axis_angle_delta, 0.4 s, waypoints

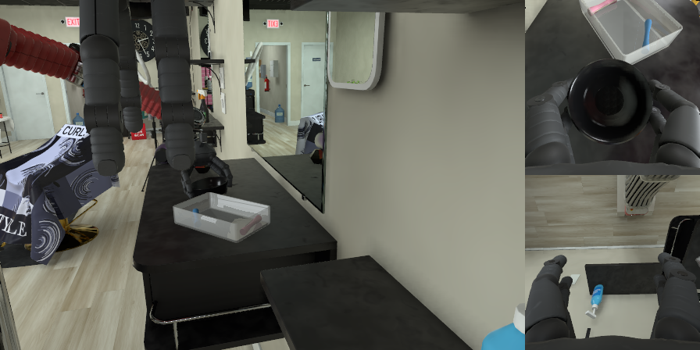R 395 -305 280, 0 0 -100, 0 100 0, 126, tips 18 -74 147, 18 74 147, -18 74 147, -18 -74 147. L 494 424 -1, 13 -68 -72, -98 -18 0, 98, tips 18 58 147, 18 -56 147, -18 -48 147, -18 49 147. Camera 411 -579 318, 22 94 -27, 97 -24 -2

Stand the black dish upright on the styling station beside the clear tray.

right position: 0.0 0.0 0.0
left position: 0.0 0.2 1.1; gripper: 10.9; thumb: 0.0 0.5 0.0; index: 0.0 -0.9 0.0; middle: 0.0 -1.2 0.0; ring: 0.0 1.1 0.0
